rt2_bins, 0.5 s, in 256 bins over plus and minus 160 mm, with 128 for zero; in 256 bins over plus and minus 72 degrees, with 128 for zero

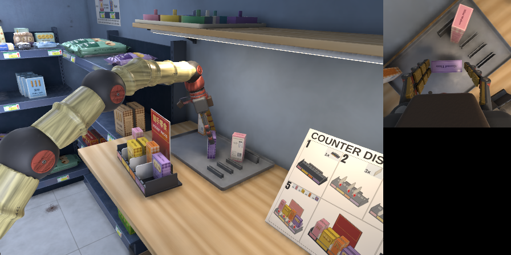R 863 136 95, 23 -22 -95, -70 -72 0, 95. Base. Camera 102 -551 565, 63 67 -39, 73 -68 2

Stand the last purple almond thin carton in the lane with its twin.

0 128 128 128 128 128 128 116 128 128 128
